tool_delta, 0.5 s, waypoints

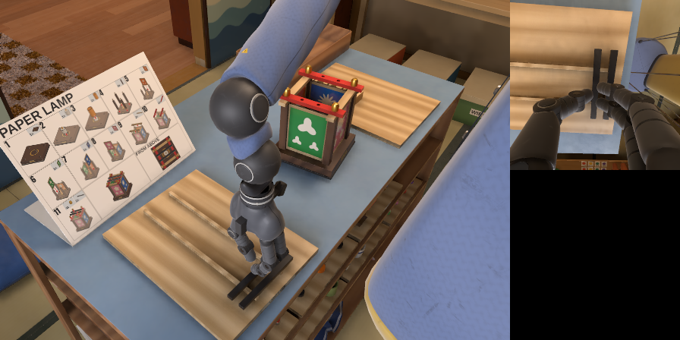R 5 720 521, 0 100 0, 76 0 -65, 5, tips 0 -15 177, 15 13 178, -15 13 178. Base. Camera 797, 0 68 74, 100 0 0

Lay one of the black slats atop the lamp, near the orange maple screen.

R500500525499499500501t500499500i500500500m500500500 B500500500
